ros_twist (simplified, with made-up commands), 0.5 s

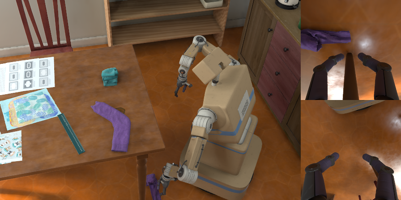R 413 -164 447, 3 1 -100, 31 95 2, 56, tips 0 -37 146, 0 36 146. L 273 463 136, 18 21 -96, -68 73 3, 32, tips 0 25 146, 0 -24 146. Base. Camera -191 1586 2265, 30 -63 -72, -90 -44 1

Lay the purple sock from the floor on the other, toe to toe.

right_twist: {linear: {x: 0.000, y: 0.000, z: 0.000}, angular: {x: 0.00, y: 0.00, z: 0.00}}
right_gripper: {position: 0.057}
right_thumb: {thumb_x: 0.000, thumb_y: 0.000, thumb_z: 0.000}
right_index: {index_x: 0.000, index_y: 0.000, index_z: 0.000}
left_twist: {linear: {x: 0.025, y: -0.014, z: -0.082}, angular: {x: -0.02, y: -0.02, z: -0.02}}
left_gripper: {position: 0.032}
left_thumb: {thumb_x: 0.000, thumb_y: 0.000, thumb_z: 0.000}
left_index: {index_x: 0.000, index_y: 0.000, index_z: 0.000}
cmd_vel: {linear: {x: -0.001, y: 0.000}, angular: {z: 0.000}}
